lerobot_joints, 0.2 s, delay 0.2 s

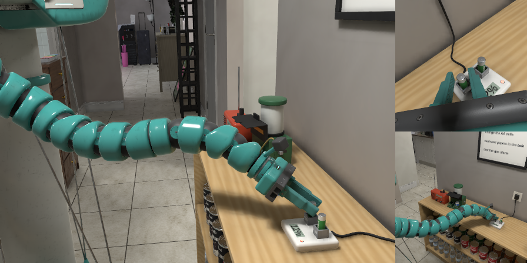R joints -69 17 26 10 7 -15 -153, 829 185 62, 84 18 -51, 21 -98 0, 28. Torso joints 555. Camera 1092 -517 464, -61 74 -30, 78 63 -3
{"j1.pos": -69.0, "j2.pos": 16.7, "j3.pos": 25.5, "j4.pos": 9.9, "j5.pos": 6.7, "j6.pos": -15.1, "j7.pos": -152.8, "grip.pos": 25, "t1.pos": 555.2}

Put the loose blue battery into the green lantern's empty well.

{"j1.pos": -69.3, "j2.pos": 12.6, "j3.pos": 29.5, "j4.pos": 16.2, "j5.pos": 14.9, "j6.pos": -20.6, "j7.pos": -145.0, "grip.pos": 25, "t1.pos": 554.5}
